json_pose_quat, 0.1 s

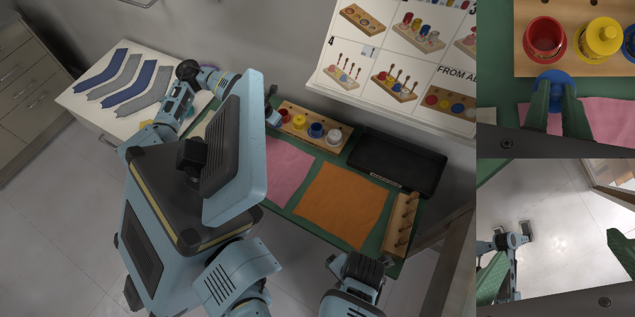R 299 -418 935, 0 0 -100, 0 -100 0, 110. L 532 158 897, 42 6 -90, 12 -99 -1, 14. Base. Camera 107 -400 1813, 19 48 -85, 80 -58 -15
{"right": {"position": [0.299, -0.418, 0.935], "rotation": [0.000, 1.000, 0.000, 0.000], "gripper": 0.110}, "left": {"position": [0.532, 0.158, 0.897], "rotation": [0.016, -0.974, -0.058, -0.219], "gripper": 0.014}, "base": [0.000, 0.000, 0.000]}

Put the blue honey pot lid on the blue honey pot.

{"left": {"position": [0.546, 0.119, 0.897], "rotation": [0.011, -0.975, -0.032, -0.219], "gripper": 0.010}}
